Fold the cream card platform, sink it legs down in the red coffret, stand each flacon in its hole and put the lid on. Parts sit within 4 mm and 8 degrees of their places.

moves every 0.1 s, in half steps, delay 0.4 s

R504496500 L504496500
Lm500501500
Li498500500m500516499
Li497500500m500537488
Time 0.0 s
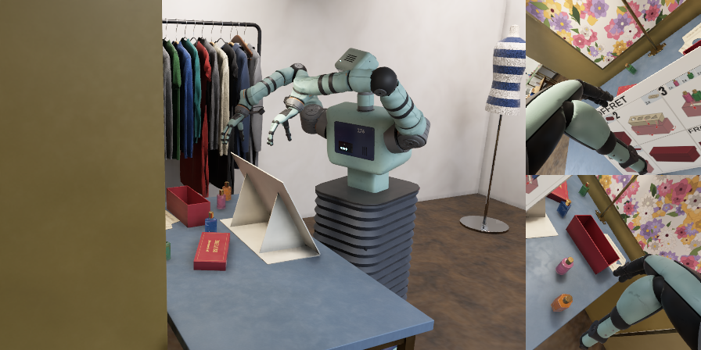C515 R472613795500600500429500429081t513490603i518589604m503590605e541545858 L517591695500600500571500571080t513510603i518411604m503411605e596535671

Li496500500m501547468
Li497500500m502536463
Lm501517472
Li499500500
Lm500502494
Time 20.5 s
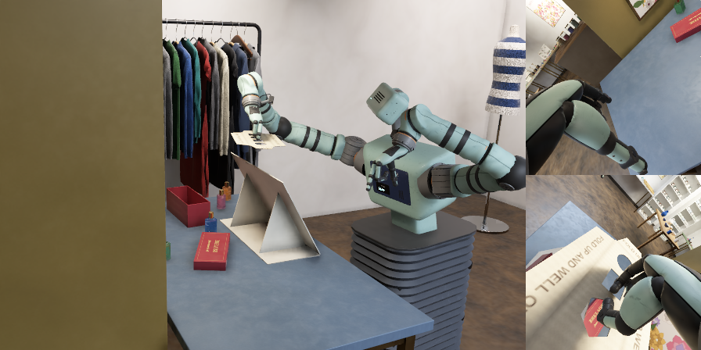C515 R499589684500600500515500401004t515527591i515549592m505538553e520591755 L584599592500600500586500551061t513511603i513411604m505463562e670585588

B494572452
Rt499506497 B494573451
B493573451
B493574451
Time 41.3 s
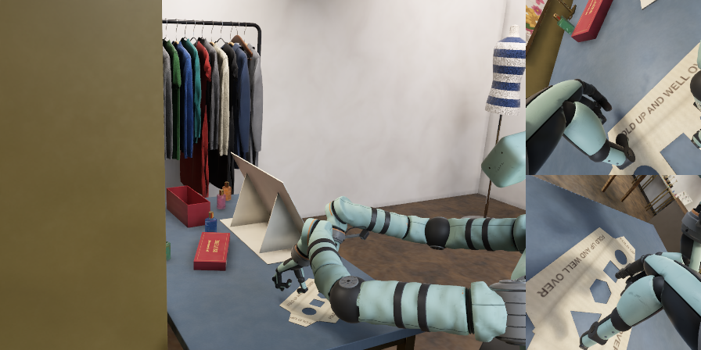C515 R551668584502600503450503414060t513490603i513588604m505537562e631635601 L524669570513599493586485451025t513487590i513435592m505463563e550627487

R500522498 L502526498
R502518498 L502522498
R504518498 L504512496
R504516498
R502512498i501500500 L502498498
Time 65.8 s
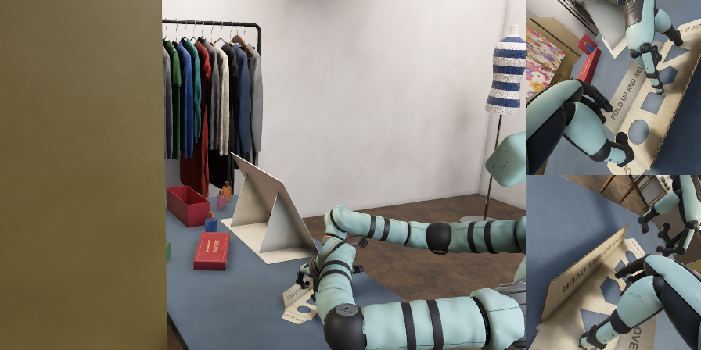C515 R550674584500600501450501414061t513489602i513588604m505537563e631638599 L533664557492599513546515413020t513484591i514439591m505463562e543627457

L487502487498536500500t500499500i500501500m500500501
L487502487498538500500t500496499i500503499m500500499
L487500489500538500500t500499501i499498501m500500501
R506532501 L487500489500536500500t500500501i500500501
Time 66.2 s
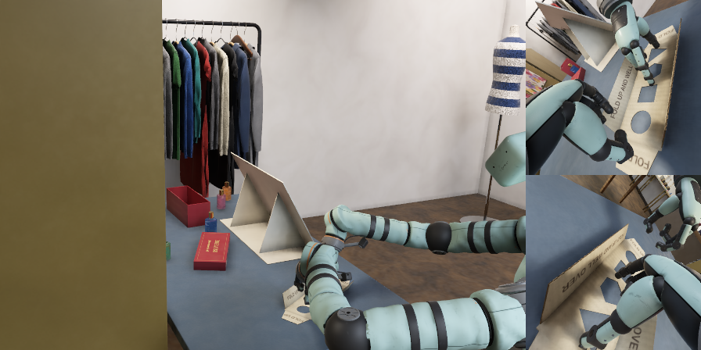C515 R550674584500600501450501414061t513489602i513588604m505537563e631638599 L531664554497599515520515403017t514482590i514441591m505463562e542626452

Ri505486503 L487502487500536500500t500499500i500502500m499500500
L487502487500538500500t500499500i500501500m500500501
L489502489498538500500t500497499i500503499m500500499
L489504491498536500500t500499500i500501500m500500501
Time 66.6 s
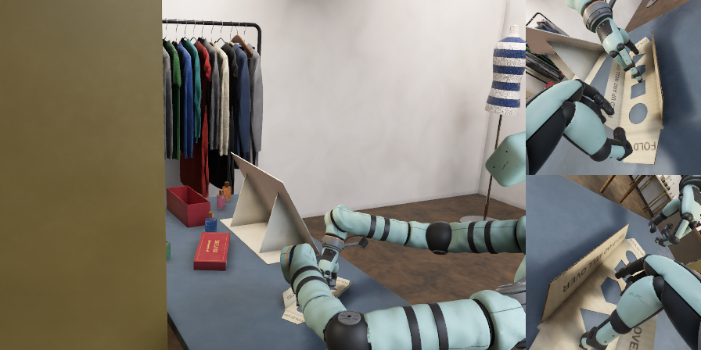C515 R550674584500600501450501414061t513489602i513588604m505537563e631638599 L528664551501599515492515402012t514478590i514444591m505463562e543627452

L491506493498536500500t500498499i500503499m500500499
L491518493498530500500t501494498i501506498m500500498
L491542491500518500500t501500500i500501500m500500501
L495554493500508500500t500501501i499498501m500500501
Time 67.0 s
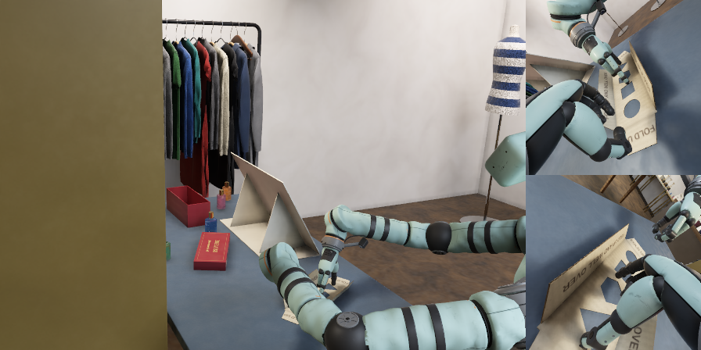C515 R550674584500600501450501414061t513489602i513588604m505537563e631638599 L526664548505599514464515408011t514477590i514444591m505464562e543629456

L498550498
L500534500i500498501
Rt496506501 L500516502
hold
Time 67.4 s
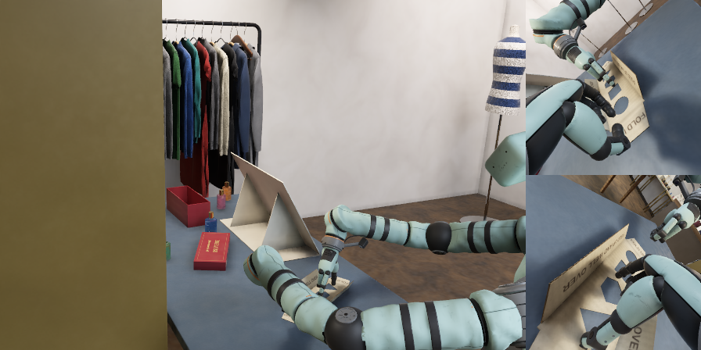C515 R550674584500600501450501414061t513489602i513588604m505537563e631638599 L524669546508599513445515418005t515474589i515449590m505464561e544632462

hold
hold
R506534501 Lt500501501
L500504502498500500500
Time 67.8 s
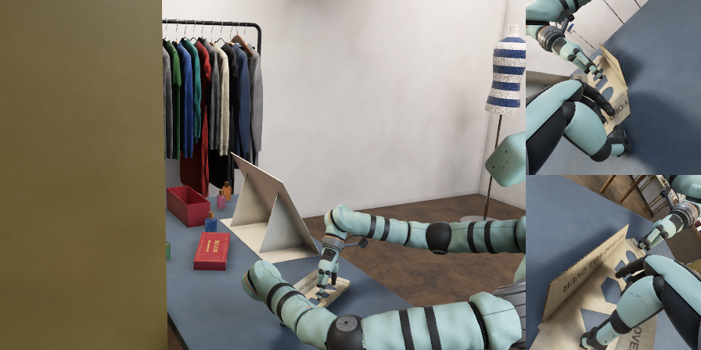C515 R550674584500600501450501413061t513489602i513588604m505537563e631638599 L524676545508599513444515419008t514476590i515445592m505464562e545635463

hold
Rt497506501 L500504504
L501504506
L503504508t500501502
L507504513
L509504515
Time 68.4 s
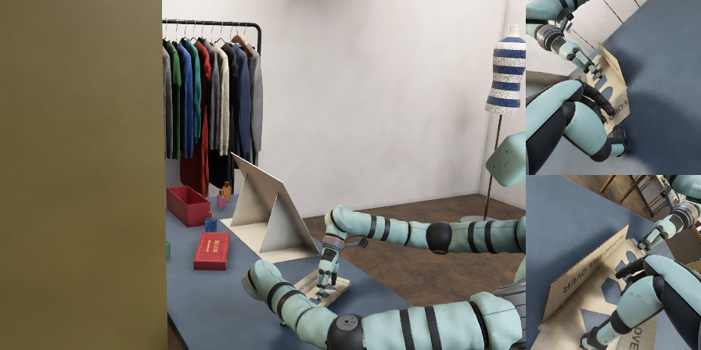C515 R550674584500600501450501414061t512489602i513588604m505537563e631638599 L524676545508599512444514419009t514476590i515445592m505464562e545635464

Rt498505501 L507504513
hold
hold
L503506506t500497500
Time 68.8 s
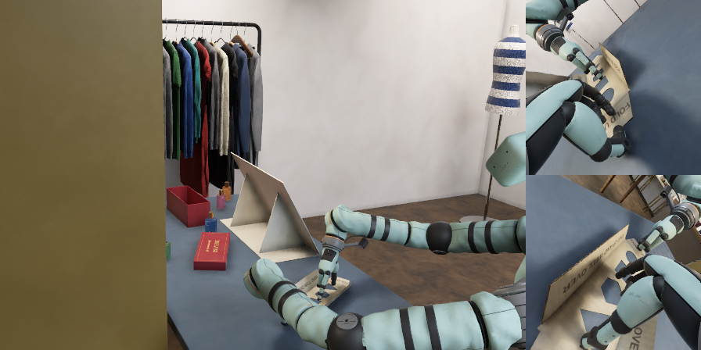C515 R550674584500600501450501414061t512489602i513588604m505537563e631638599 L525676547508599512444514418010t514477591i515445592m505464562e546635465

Ri506486504 L503502506
L503496506
L503490506t500495499
R506534503 L503484506
L505480509t501493497
Ri506486503 L507478513
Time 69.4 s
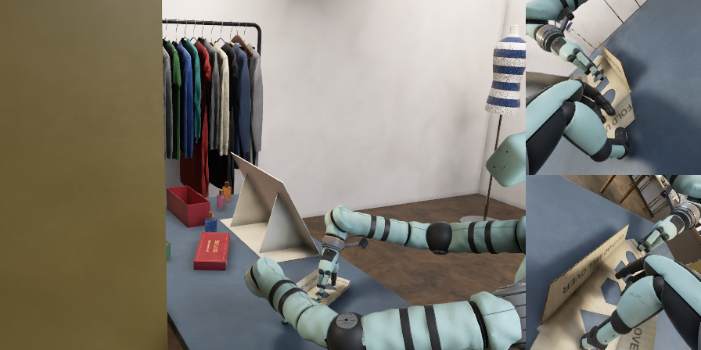C515 R550674584500600501450501413061t512489602i513587604m505537563e631638599 L525676547508599512444514418012t514479592i515445592m505464562e546635465

L508480517t501492497
Rt498506501 L512482521t500491497
L518488526502500496500t500491497
L519494530509500493500t500491497
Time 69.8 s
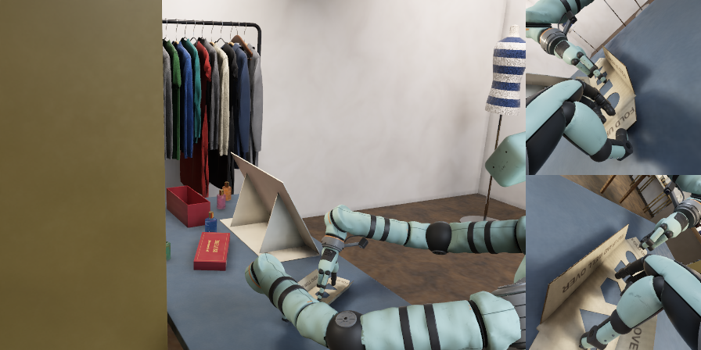C515 R550674584500600501450501413060t513489602i513587604m505537563e631638599 L525673548508599512444514418013t514480592i515445592m505464562e545634465

L519504532513500489500t501493498
L517512528515500489500
L514516523515500489500t500501502
Rt498505500 L512516519517498488500t500503503
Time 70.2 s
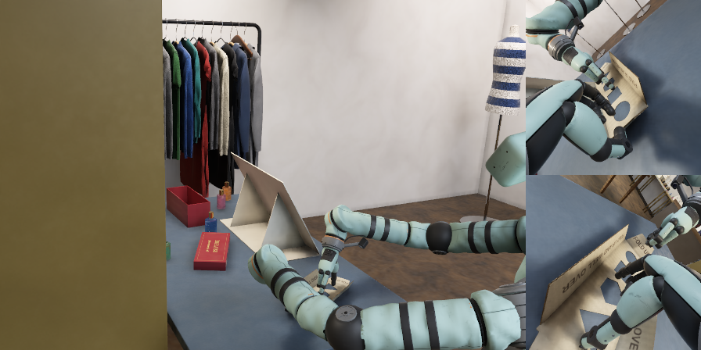C515 R550674584500600501450501413061t513489602i513587604m505537563e631638599 L527668551509599513444515418009t514476589i515445592m505464562e545632466

L511520515513498489500t500505504
L507522513509500495500t500505503
L503516508t500505503
L502508504502500498500t500505502
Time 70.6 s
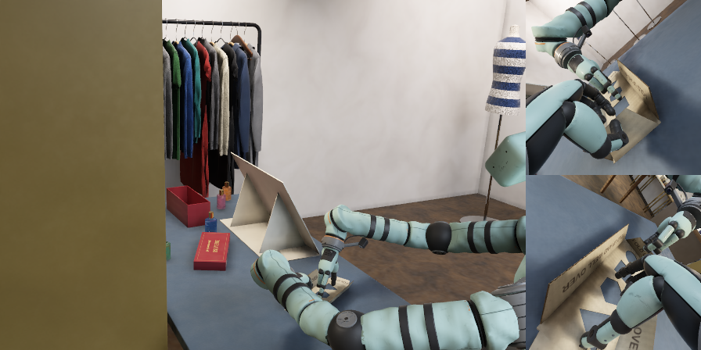C515 R550674584500600501450501413060t513489602i513588604m505537563e631638599 L531670557516596523446528421002t515469587i515445592m505464562e547637469

Lt499504501
L500500500
hold
hold
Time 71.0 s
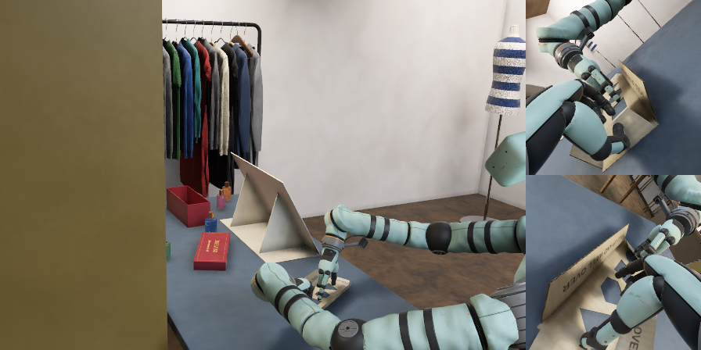C515 R550674584500600501450501413061t513489602i513588604m505537563e631638599 L533674560521593530448537423007t515474590i515445592m505464562e549641470

Rt497506501 Lt500501500
L498498500
L496480498
L496460496498500500500
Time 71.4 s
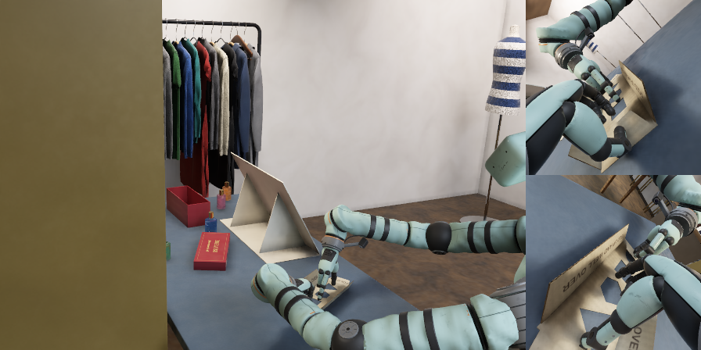C515 R550674584500600501450501413061t513489602i513588604m505537563e631638599 L533674560521593531448537423010t514477591i515445592m505464562e549641470

L503456508491500505500t500499500
R506530501t497511503i505481504 L514464525485500511500
R504512500t497510503i505483504 L524480542478500516500
R504490502t497512503i505481504 L533496555472500519500
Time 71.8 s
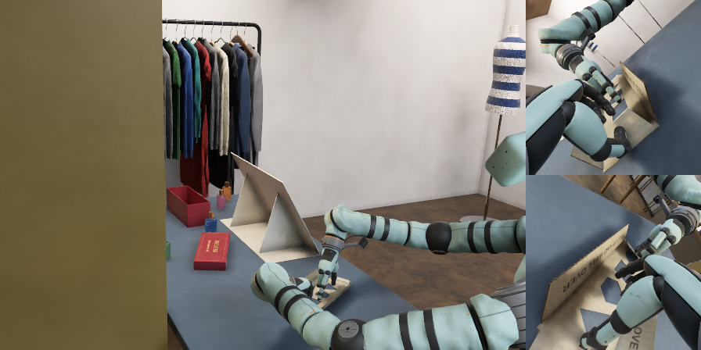C515 R550674584500600501450501413061t513489602i513588604m505537563e631638599 L533672559521593531448537423010t514477591i515445592m505464562e548641469

R508480505t498510503 L537500556470500519500
R510476505t501503501i499494501 L537500552472500519500
R510476501500498500500t503498500i497503500 L531512537483500514500t500499499e523476558
R509480495500498502500t503497499i496508498 L524526524491500509500i498492501
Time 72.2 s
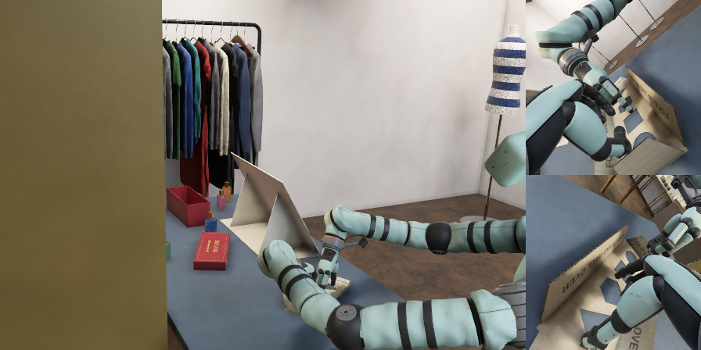C515 R550674584500600501450501413057t511492603i514587604m505537563e631637599 L535665564514597520446525420010t514477591i515445592m505464562e547633474

R507486495502498502500t502500496i496506495m500501501 L513524513494498503500i498489502
R508488501502498500500t501502496i497506497 Li497487502
R511490507500500500500t500504493i498506496 Li497486502
R513492511500500502500t500503494i499501493 Li497488501
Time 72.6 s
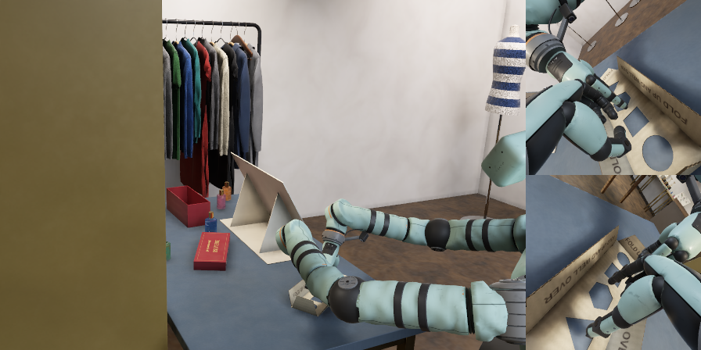C515 R552671588502600501450501414041t511500606i517573608m506535561e632636601 L541666573501600503443503418005t514476591i516454590m505464562e550626486

R513494513498500502500t500504494
R513494515498502502500t500504494i499498494
R514494517498502502500t500504495i499498494 Li499499500
R516494520496502502500t500505495i499497494 Li499502500
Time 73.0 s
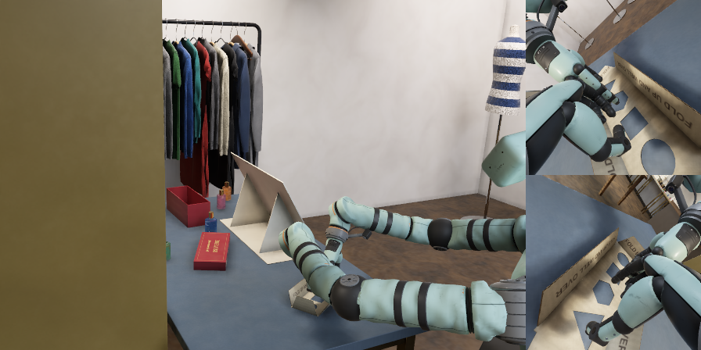C515 R554669590500600499449499414042t513501601i514577605m506535560e635636604 L542669575501600501444501417008t514476590i515446591m505464562e551627488

R516496520496502502500i499497494 Li500504500
R514498517496502502500t500505498i500496496 Li500506500
R514496519496504502500t500504499i500496498 Li501505499
R516496520t500505500i500496499
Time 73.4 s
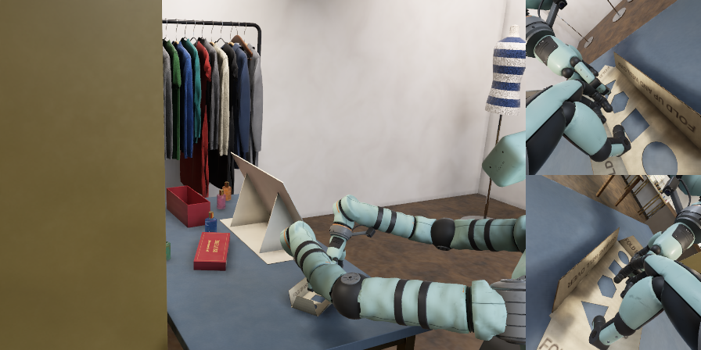C515 R557668594498600497449497414036t513507594i514573598m506536562e638637606 L542669576500600500444500417012t514476590i513437592m505464562e551626489

R516498518498502502500t500504500i500495500 Li500502500
R514498517496502504500t500501500i500498500 L502498498
R514496517496502502500t500508498i501491497m500500498 Li500501500
R514498517496502502500t500501500i500496500m499500500
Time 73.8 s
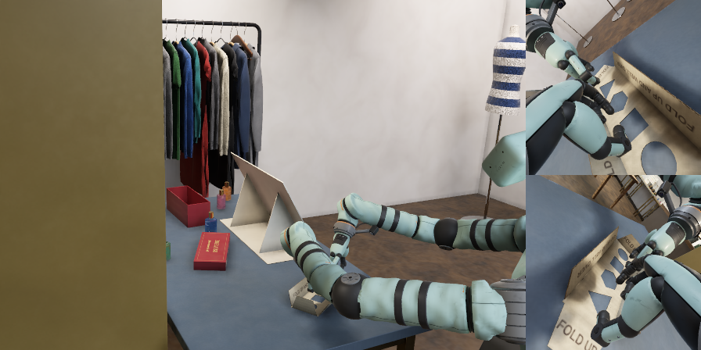C515 R560668599497600494447493416028t513512591i513568592m506536562e641638608 L542669575500600500444500417010t514476590i514443592m505464562e551626489

R513502515t501501500i501495500m500500501
R509506511t501502501i500497502
R506510505t500502500i500496500
R504514498t500503500i500496500
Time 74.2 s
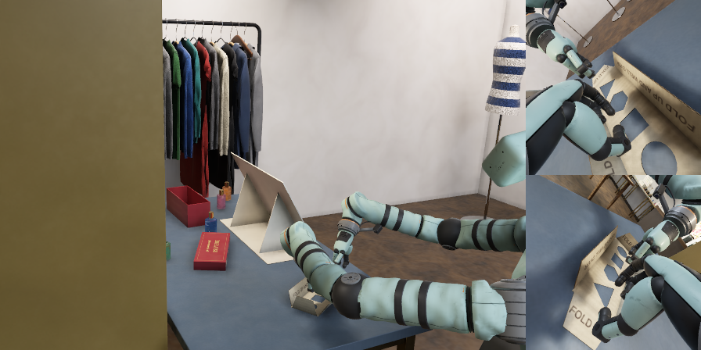C515 R563668603495599491446490416021t513516590i514563591m506536562e645638610 L542669576500600500444500417009t514476590i514445592m505464562e551626489

R502510496t500504500
R502502498
Ri500499500
Rt501504498i501494498m500500498
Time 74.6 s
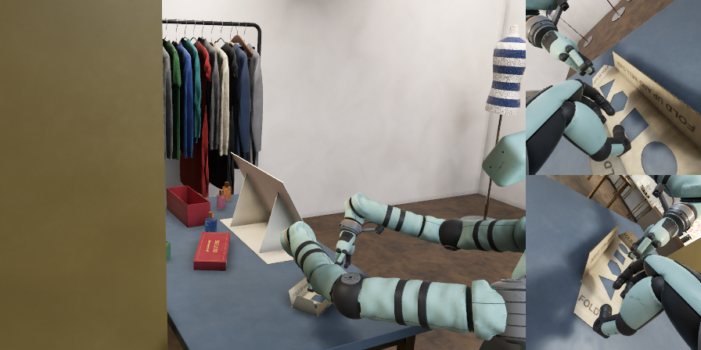C515 R564670606494599490446488417015t514519591i514557592m505536563e646639611 L542670576500600500444500417009t514476590i514445592m505464562e551626489

Rt500499500i500500501m499500500
Rt500501499i500498499
Rt500499501i499503501m500500501 L502496496
R500496496i500502500 L505494492
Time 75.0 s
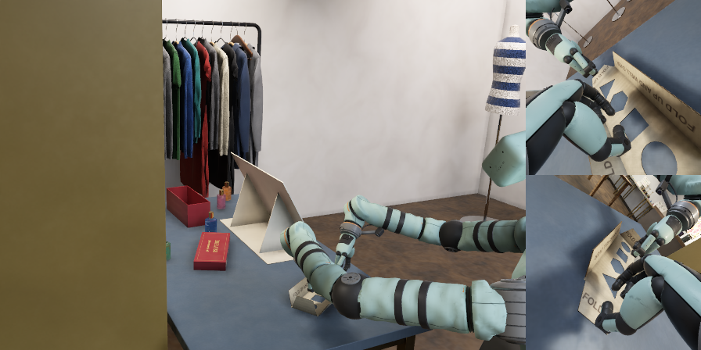C515 R564671606494599490446489417009t514523591i515555591m506536563e646640611 L542670576500600500444500417009t514476590i514445592m505464562e551626489

hold
hold
hold
L508486505
L513474513500498500500
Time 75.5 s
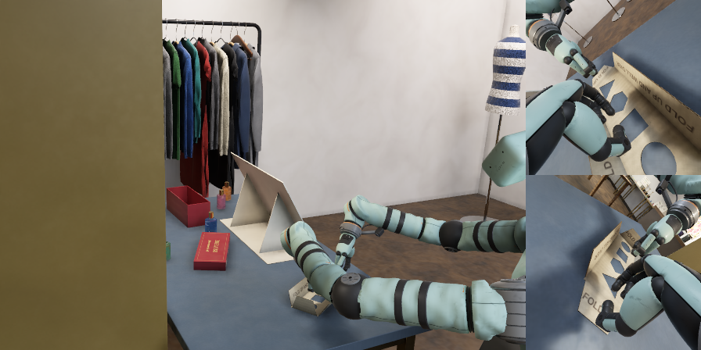C515 R564671606494599490446489417008t514524590i515554591m505536562e646640611 L543669575500600500444500417009t514476590i514445592m505464562e551626488

L518476518500496500500
L520488520500494500500
L513504511
L504516500
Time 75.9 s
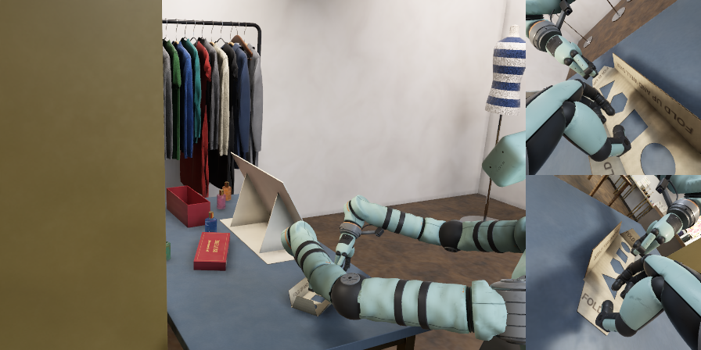C515 R564671606494599490446489417009t514524591i515555591m505536562e646640611 L543668576500600500444500417009t514476590i514445592m505464562e551626489

L502512496
hold
hold
R511502513496500504500 L502512498
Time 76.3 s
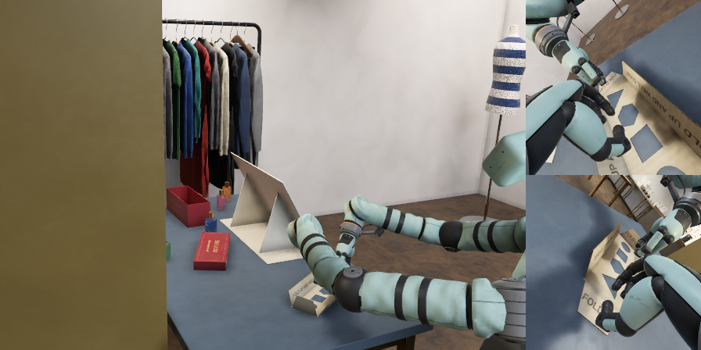C515 R564671606494599490446489417009t514524591i515555591m505536562e646640611 L546666580500600499447499415009t514476590i514445592m505464562e552625492

R519510528493498505500 L502526498502500500500
R516520522 L502526498
R507524509 L500522498
R504516500 L500520496
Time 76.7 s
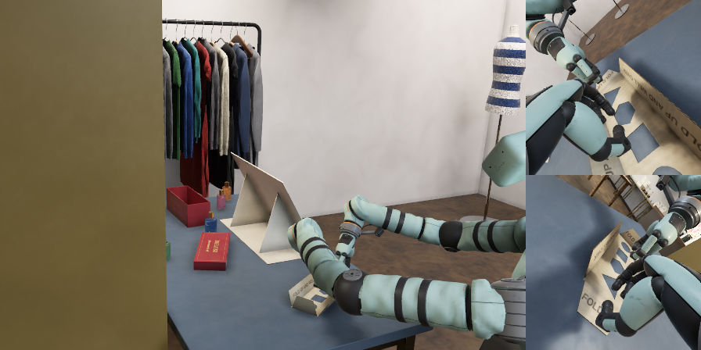C515 R564671606494599490446489417009t514524591i515555591m505536562e646640611 L546668580500600500447500415009t514476590i514445592m505464562e553626491

L502516496
L502508496
hold
hold
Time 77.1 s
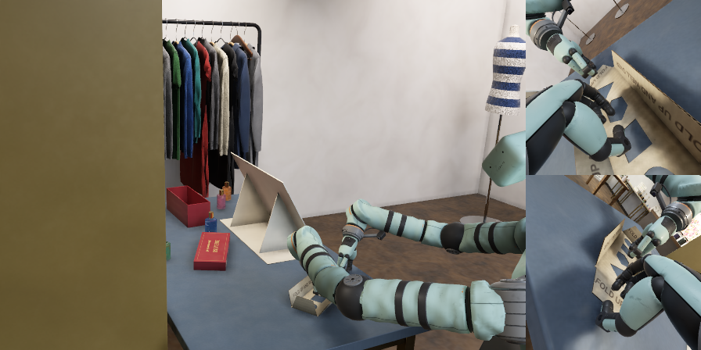C515 R567676610492599487447485417009t514524591i515555591m505536562e648642611 L546674580500600500447500415009t514476590i514445592m505464562e554629492

hold
L502500496i500500501
L502502496
hold
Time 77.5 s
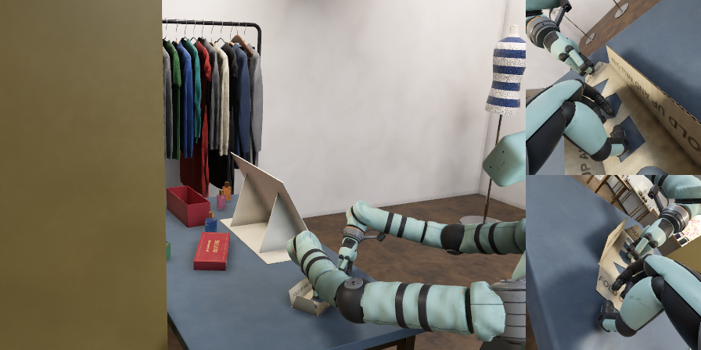C515 R567676610492599487447485417009t514524590i515555591m505536562e648642611 L546677580500600501447500415008t514476590i515445591m505464562e554631492

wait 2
Li500500502
Rt501500501 Lt501501501
hold
L500502496
hold
Lt499500500
Lt500495500i500505501
L500502496
Li500505500
Li501505500
Lt500501499i500501499
L500500496t500499498i501504498m500500499
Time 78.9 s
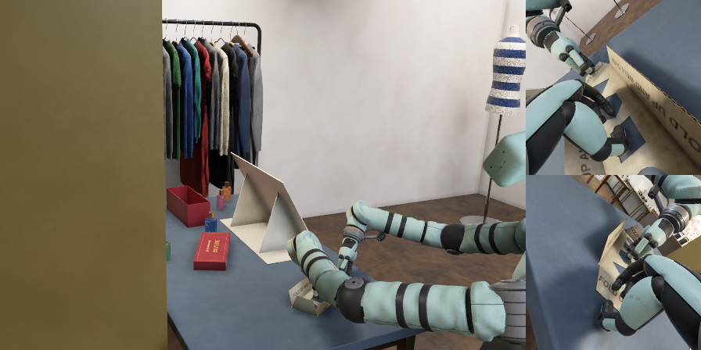C515 R567676610492599487447485417008t515525591i515555591m505536562e648642610 L546677580500600501447501415008t515475591i515446591m505464562e554631492

Lt501496497i501505497m500500497
L500500496i501505498
Rt500499500 Lt501495498i501505498m500500497
L502500496m500500497
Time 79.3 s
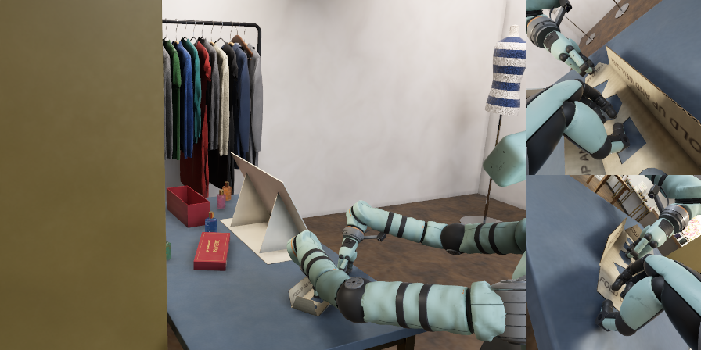C515 R567676610492599487447485417008t515525591i515555591m505536562e648642610 L546677580500600501447501415003t515473591i515450591m505464562e554631492

L502502496
Lm500500497
hold
hold
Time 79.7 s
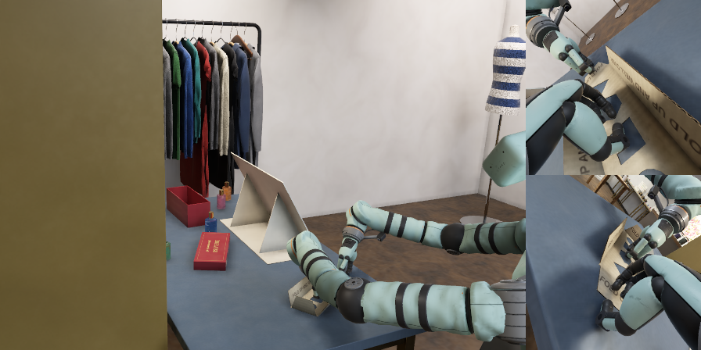C515 R567676610492599487447485417008t515524591i515555591m505536562e648642611 L546677580500600500447500415003t515473590i516451591m505464559e554631492

Lm500500498
hold
hold
Lm500499499
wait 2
R500498498500498500500
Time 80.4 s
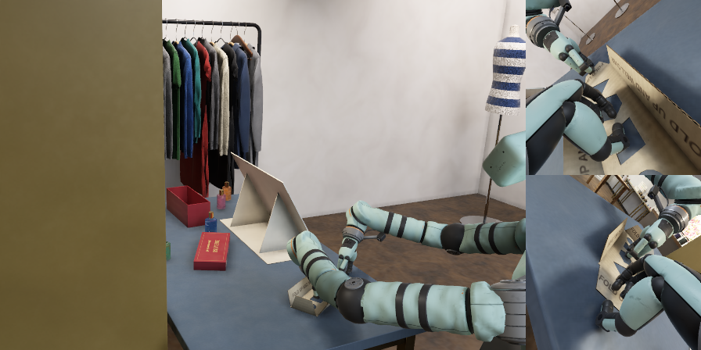C515 R567676610492599487447485417009t515524590i515555591m505536562e648642611 L546677580500600501447501415003t515473590i516451591m505464554e554631492

hold
R500498498502498502500
R500500498
R500500496500500500500 L502500496
R499500494
R495500487t499500501
